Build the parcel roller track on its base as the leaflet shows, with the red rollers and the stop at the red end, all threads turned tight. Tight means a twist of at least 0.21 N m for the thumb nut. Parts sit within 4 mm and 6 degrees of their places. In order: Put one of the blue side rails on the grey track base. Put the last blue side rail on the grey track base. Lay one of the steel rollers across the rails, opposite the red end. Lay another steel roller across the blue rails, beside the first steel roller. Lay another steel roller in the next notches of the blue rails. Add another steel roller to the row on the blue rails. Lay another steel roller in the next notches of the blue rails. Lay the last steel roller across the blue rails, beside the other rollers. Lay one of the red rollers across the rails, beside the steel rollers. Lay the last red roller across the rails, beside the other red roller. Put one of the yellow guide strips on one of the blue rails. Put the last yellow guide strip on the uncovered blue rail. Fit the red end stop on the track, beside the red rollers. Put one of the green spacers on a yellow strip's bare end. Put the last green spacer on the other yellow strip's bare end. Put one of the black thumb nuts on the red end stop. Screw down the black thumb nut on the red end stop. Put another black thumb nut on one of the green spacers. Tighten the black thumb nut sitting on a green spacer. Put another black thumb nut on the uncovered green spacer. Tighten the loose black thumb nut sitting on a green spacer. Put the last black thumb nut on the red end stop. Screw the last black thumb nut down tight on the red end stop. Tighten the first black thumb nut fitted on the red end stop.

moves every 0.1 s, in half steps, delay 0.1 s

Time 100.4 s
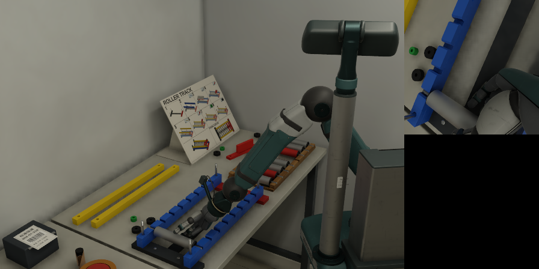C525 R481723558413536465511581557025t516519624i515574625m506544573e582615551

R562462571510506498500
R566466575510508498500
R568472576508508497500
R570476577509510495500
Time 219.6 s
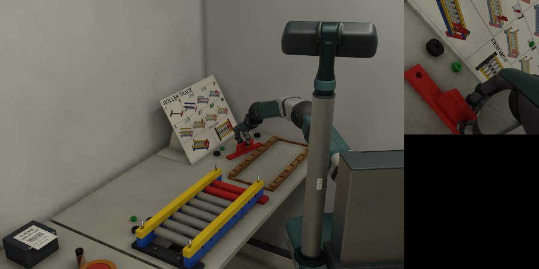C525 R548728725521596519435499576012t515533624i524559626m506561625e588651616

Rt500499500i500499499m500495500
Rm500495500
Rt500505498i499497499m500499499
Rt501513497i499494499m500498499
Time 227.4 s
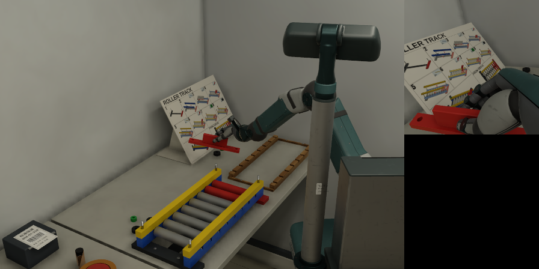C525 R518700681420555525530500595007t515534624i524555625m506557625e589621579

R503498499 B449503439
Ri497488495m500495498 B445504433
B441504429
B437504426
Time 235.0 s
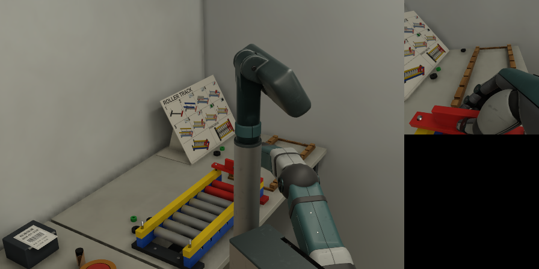C525 R534707637439567543564510576007t515534625i525554625m506558625e560651505

R498500504
R498502508
R497502505
hold
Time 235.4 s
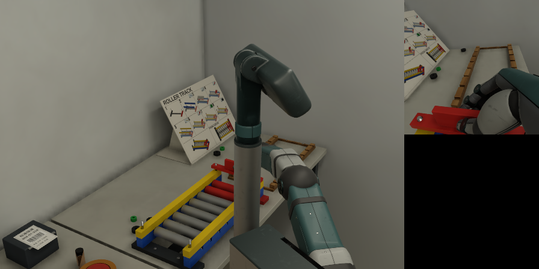C525 R533708638439567543564510576007t515534625i525554625m506557625e559652506

R499500497
R500504496
R502508496
R501510498
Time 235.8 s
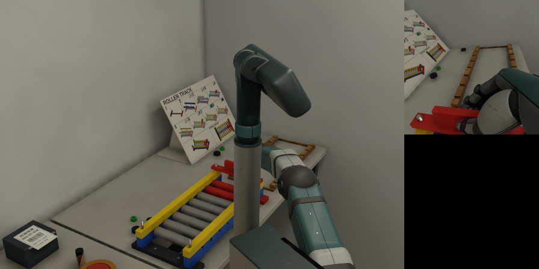C525 R533709637439567543564510576007t515534625i524554625m506557625e559652506

hold
hold
hold
R501500503
R500502500
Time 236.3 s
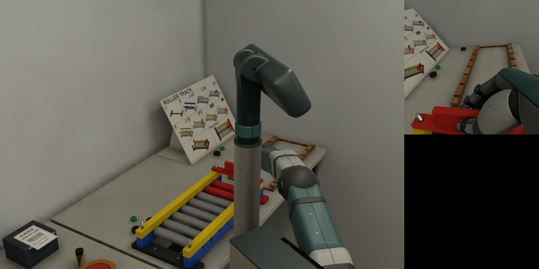C525 R533710637439567543564510576007t515534625i524554625m506557625e559652506

R500502496
hold
R500502500
hold
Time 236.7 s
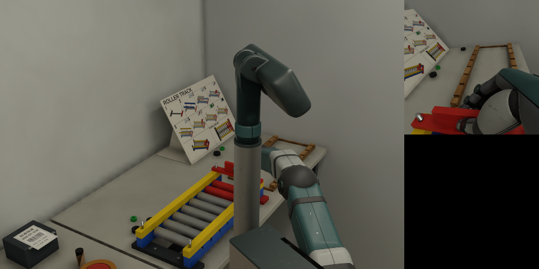C525 R533710637439567543564510576007t516534625i525554625m506558625e559652506

R500502500
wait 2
Rt501508498i498495498m500497499
Rt499500500i500499500m500499500
Rt500498500i500502500m500502500
R500504500t500496500i500504500m500505500
Rt500491499i500511500m500511500
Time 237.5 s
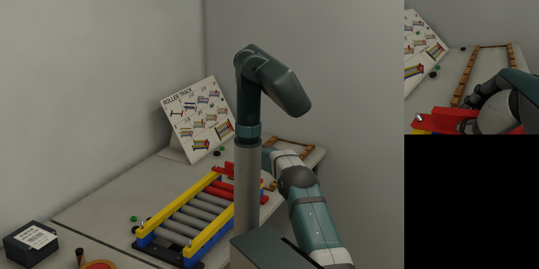C525 R534710637439567543564510576011t515531625i525556625m507559625e559652506

Rt500490499i500514500m500511500
Rt500494500i500511500m500507500
Rt500499500i499505500
hold
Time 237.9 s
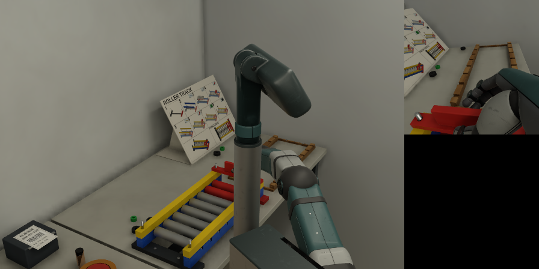C525 R533710637439567543564510576031t515523624i524569625m507569625e559652506

hold
R500486500
R501462498
R502446492498496495500
R503444479496488485500
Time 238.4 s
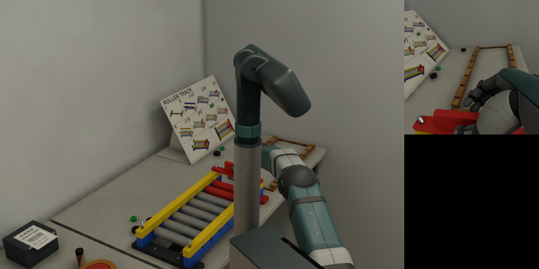C525 R533706637439566543564510576030t515524624i524569625m507569625e560651505

R505456471494482475500
R505478467493478472500
R504496464493476472500
R502500463493476472500
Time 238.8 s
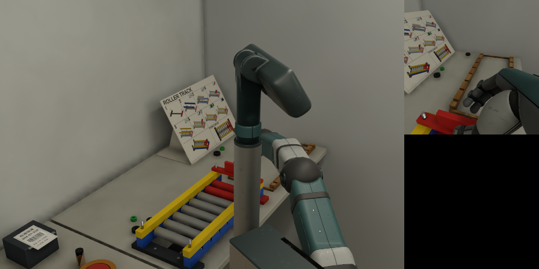C525 R535698631446577533556503583030t515524624i524569625m507569625e560644502

R502498463493476472500
R504500464493474472500
R503502466493474472500
R504502464492474474500
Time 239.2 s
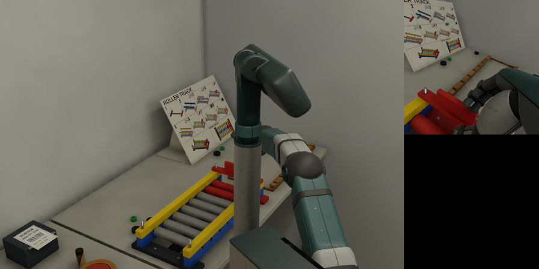C525 R536698623459589520539497592030t515524624i524569625m507569625e560638498

R504502464492474474500
R504500464492474474500
R503500466491472476500
R503500466493472477500
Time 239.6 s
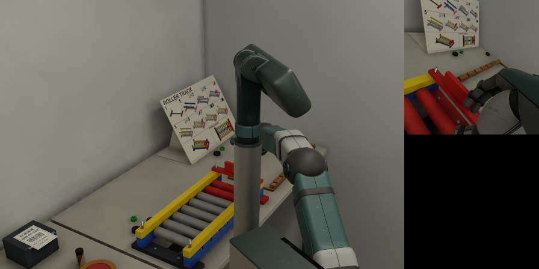C525 R537699615474596508519497598030t515524624i524569625m507569625e560634495

R501502470493476481500
R500502476493482486500
R501500485496488489500
hold
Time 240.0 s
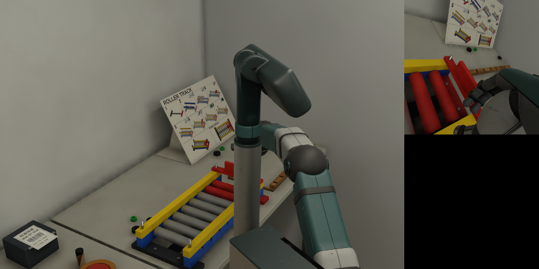C525 R538700608488599500501500600030t515524624i524569625m507569625e560631493

hold
R500500500500500500500
hold
R501500498 B504500505
B514500518
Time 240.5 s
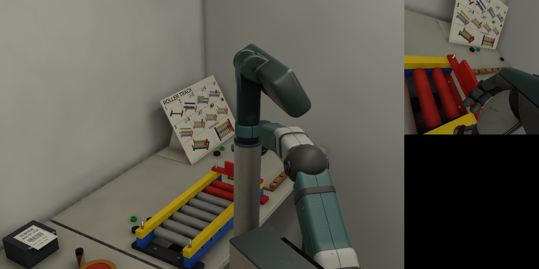C525 R538700607490600500499500600030t515524624i524569625m507569625e560631492

R500500500 B528501535
R499502502 B541502550
B548502558
R500500500 B550503560
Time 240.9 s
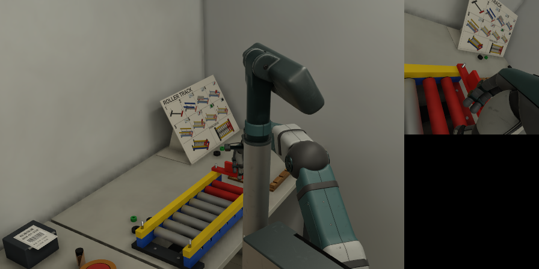C525 R529700610490600499489500599030t515524624i524569625m507569625e562631498

B546502556
B537502544
R500500500 B523501528
B509500512
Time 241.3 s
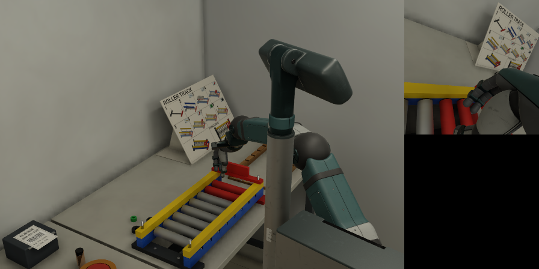C525 R514700615491599497472500596030t515524624i524569625m507569625e566631510

R501498498 B505500506
R503498499 B511500513
B521501524
R499502502 B530501532
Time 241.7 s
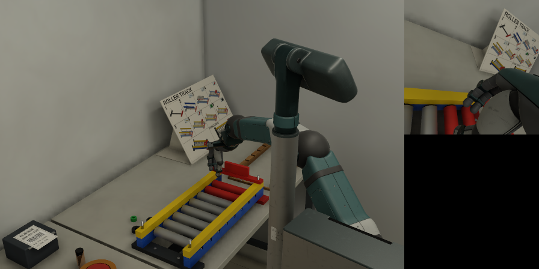C525 R511699615491600497469500595030t515524624i524569625m507569625e566631512

B538501539
B545502546
R500500500 B551503555
B557503560
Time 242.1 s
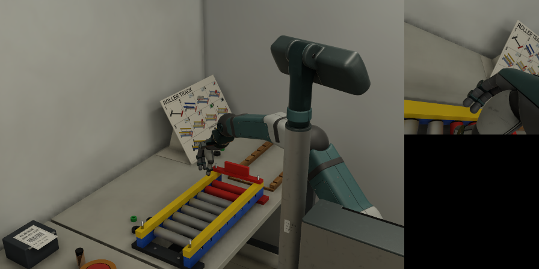C525 R501700618491600496458500591030t515524624i524569625m507569625e568631522

B561504563
B565504568
B567504570
B568505572
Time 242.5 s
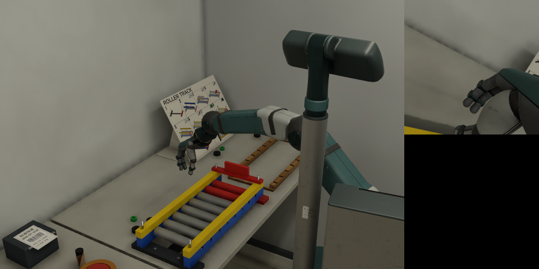C525 R484700619492600494441500580030t515524624i524569625m507569625e569631539

B569505574
R497500496 B569505571
R500500500 B567505569
B564504567
